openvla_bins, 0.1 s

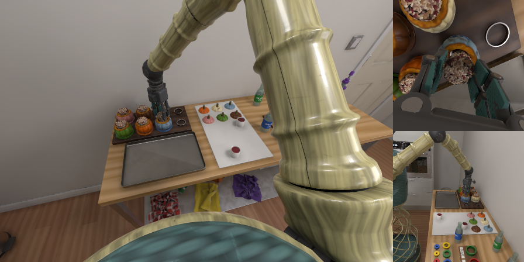R -186 -97 798, -1 71 71, 86 36 -36, 47. Base. Head -16 45. Camera 620, 0 -70 -71

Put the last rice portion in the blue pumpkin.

128 131 131 128 128 128 106 128 128 128 128 128
